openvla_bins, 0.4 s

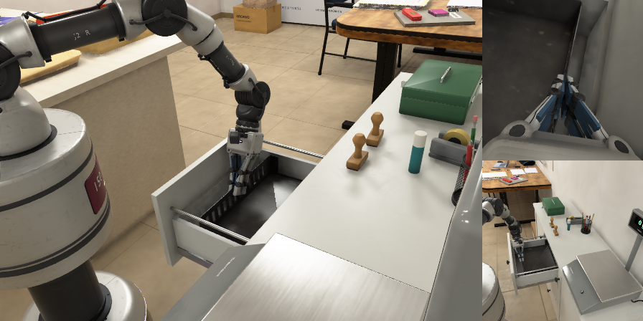R -9 75 1115, -15 98 13, -82 -20 53, 3. Camera 1336, -7 -84 -54

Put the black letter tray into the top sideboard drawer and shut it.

132 154 143 126 128 126 1
